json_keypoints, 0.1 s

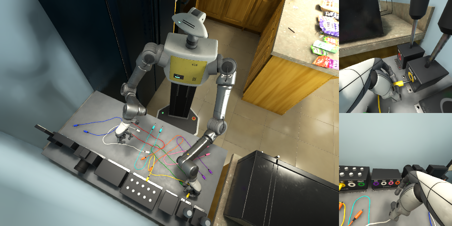R 560 -310 164, 26 27 -93, 71 -71 0, 10, tips 17 32 122, 18 70 124, 7 47 80, -11 44 71. L 796 151 46, 38 -34 -86, -28 -93 24, 0, tips 18 -41 123, 21 -64 123, 7 -49 67, -11 -47 60. Base. Camera 866 -7 1229, -47 -5 -88, -18 98 4
{"right": {"points": [528.6, -342.1, 275.6, 549.5, -299.3, 164.5, 570.8, -320.6, 164.4], "thumb": [16.6, 31.9, 122.1], "index": [17.8, 69.7, 123.9], "middle": [6.9, 46.7, 79.9], "ring": [-11.0, 43.6, 71.4]}, "left": {"points": [749.9, 191.9, 149.5, 793.1, 142.1, 48.8, 798.7, 160.6, 44.0], "thumb": [18.1, -41.1, 122.5], "index": [21.0, -63.9, 123.2], "middle": [6.7, -49.0, 66.7], "ring": [-11.4, -47.4, 59.5]}, "base": [0.0, 0.0, 0.000]}

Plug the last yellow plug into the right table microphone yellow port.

{"right": {"points": [528.5, -342.0, 275.8, 549.5, -299.2, 164.6, 570.7, -320.3, 164.5], "thumb": [16.5, 32.0, 122.1], "index": [17.6, 69.3, 123.8], "middle": [6.9, 46.9, 80.2], "ring": [-11.0, 43.4, 70.9]}, "left": {"points": [749.7, 192.7, 149.5, 792.4, 142.5, 48.7, 798.2, 161.2, 43.8], "thumb": [13.0, -61.8, 112.4], "index": [22.2, -44.7, 112.1], "middle": [6.7, -49.0, 66.9], "ring": [-11.4, -47.3, 59.6]}}
